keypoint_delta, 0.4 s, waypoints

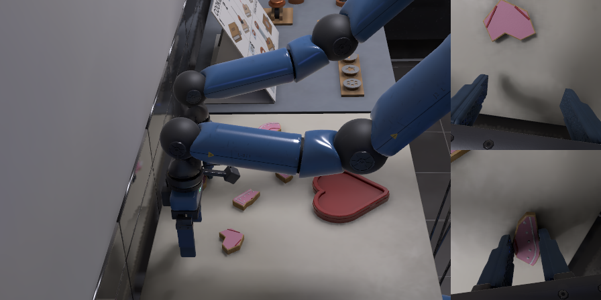R -117 993 1372, 0 100 0, -91 0 -42, 34. L -123 957 1126, 0 100 0, -8 0 -100, 94. Base. Camera 1014, -3 56 83, 100 6 0

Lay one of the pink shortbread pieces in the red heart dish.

R503479499496501498505501500 L501500501498499499503499499 B500500500
